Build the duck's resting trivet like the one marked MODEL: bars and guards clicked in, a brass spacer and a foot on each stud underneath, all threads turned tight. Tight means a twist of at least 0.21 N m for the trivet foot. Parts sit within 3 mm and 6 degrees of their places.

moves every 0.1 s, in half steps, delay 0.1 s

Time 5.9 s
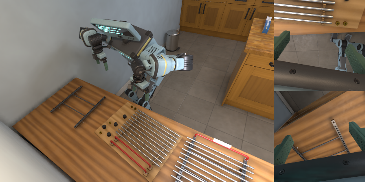C546 R418670489500600500567500426110e381632553 L490679418500600500433500574110e559640446

hold
R500494500e497504497 L500494500
R502482501e495508490 L500482500e502478505
R502468501e496500488 L500468500e501460509
R500456500e500490489 L502456501499500502500e502448511
R499446502499500502500e504480489 L501446503e499442513
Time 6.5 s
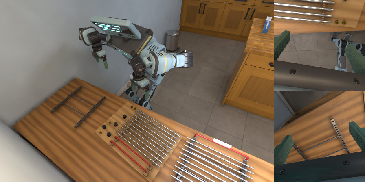C546 R418664489500600500567500426110e381633552 L490673418499600500433500574110e559635447

R501450503e505476493 L500450500e498446510
R500458500e504474495 L500458500e498452506
R501460498e505472498 L500460500e500452506
R500462500e504470500 L500460500e500452506
R500460500e504470500 L500458500e500450506
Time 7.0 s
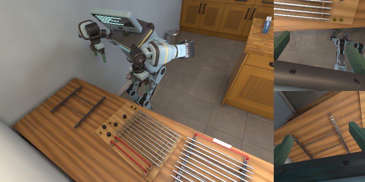C546 R418650489499600499567500426110e383624550 L490659418499600500433500574110e559618450

R500458500e507468498 L500458500e500446506
R500462500e504470500 L498462499e498446506
R498476499e502476501 L498476499e499452504
R497492497501500498500e501494498 L499492497501500498500e497472501
R499502497 L499502497
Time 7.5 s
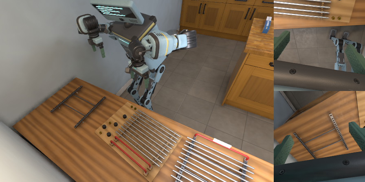C546 R418642489499600500567500426110e384618550 L490651418499600500433500574110e559605451

hold
hold
L501496503
hold
L503500499
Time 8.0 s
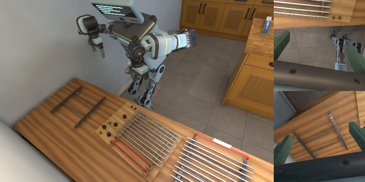C546 R418642489500600500567500426110e384619549 L490651418500600500433500574110e558605451

L510504495
L522512493
L535520492
R500500500 L545530489503502499500e534536500
L549540489503506499500e537544499
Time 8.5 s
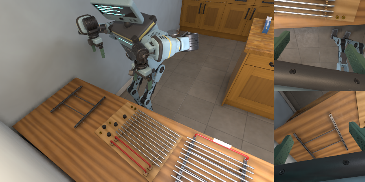C546 R418642489500600500567500426110e383619549 L497656416500600501433499574110e564612451

L548552493503508499500e540560496
L544562498504512500500e536572495
L533570502506514500500
L519572507506518500500
L502574511504524500500e505590482
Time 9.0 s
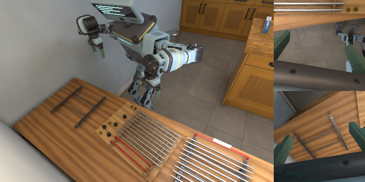C546 R418642489500600500567500426110e383619549 L506671416500600504441496581110e572627450

Re500496500 L487574518504528500500e495592481
L470568523502532501500e483590478
L458560525499534502500e470580478
L448548525499534502500e460572476
L443538525497534501500e453566478
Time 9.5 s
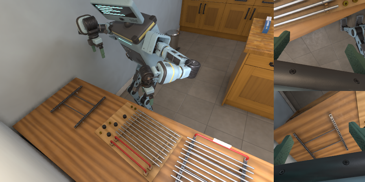C546 R418643489500600500567500426110e383619549 L498690421501600506467494594110e570651445

L444526523495532502500e456548481
L448520523493528502500e459538484
L456514520495522502500e465528486
L466506515496516500500
L481504510497512501500
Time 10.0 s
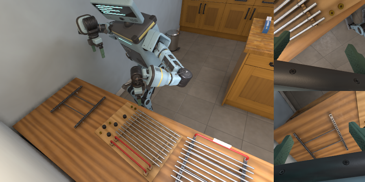C546 R418642489500600500567500426110e383618549 L484695427500600501493499600110e558664439

L492502503
L497500501
hold
L500500500
R500500500500500500460
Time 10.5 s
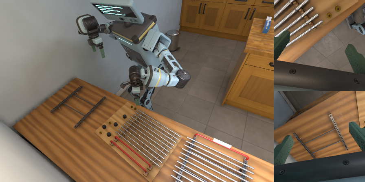C546 R418642489500600500567500426110e383618549 L482696428500600500497500600110e555666439

R497508492500510500460
R490524481501524503460e504494500
R481548465503544503460e511482500
R472566451502566505460e521474495
R468578449502578507460e521494484
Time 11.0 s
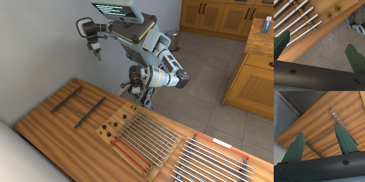C546 R415650483498600502546502411052e385617549 L483695428500600500497500600110e555666439

R467584453500584506473e513522477
R470586461500586506500e509536476
R472588472502584505500e510536474
R475586482502584505500e505534482
R478584490502586507500e499536487
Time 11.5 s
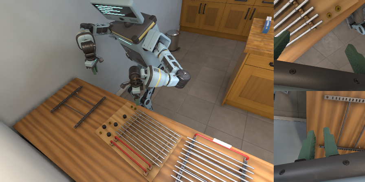C546 R406676472495600507461505408017e389623542 L483696428500600500497500600110e555666439

R481586499502586507500
R482586508502584507500
R483582517502584507500
R488582525502582505500e474542511
R492568527500568504500
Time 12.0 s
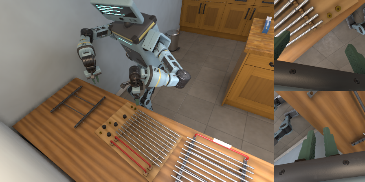C546 R401699475497599513407502464017e385634542 L483696428500600500497500600110e555666439

R494546521500548504500
R498524512501526503500
R499510504
R500502500500502500500
hold
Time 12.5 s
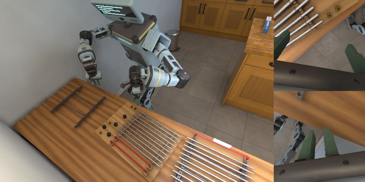C546 R400706478498599514401500487017e383637544 L483696428500600500497500600110e555666439

hold
B501501503
B503504512
B506509524
B509513536
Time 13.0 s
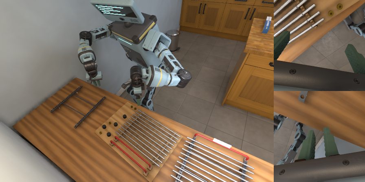C546 R404706473498599513401500483017e384637538 L488695426500600500493500600110e560666439

L501502496500500500500 B512517546
B514521555
B516524562
B517526569
B517527574
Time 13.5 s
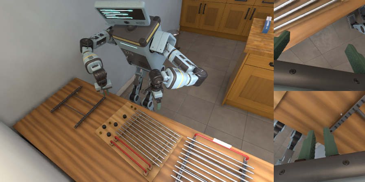C546 R426706446495599513406500465017e393637510 L517695416500600500475500597110e582666441

B518528576
B518529576
B518529575
B517527572
L502500501 B516525567
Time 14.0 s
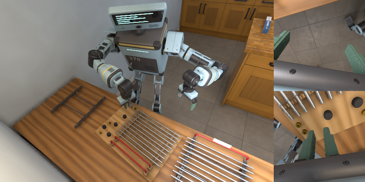C546 R468706415492599511420500440017e418637467 L564696412500600500448500585110e619666455

B515522560
B513519552
B511515542
B508511532
B505507520
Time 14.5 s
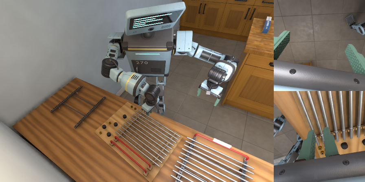C546 R504706401489599509435500424017e447637438 L599696418500600500431500573110e646666474

B502503509
hold
hold
hold
hold
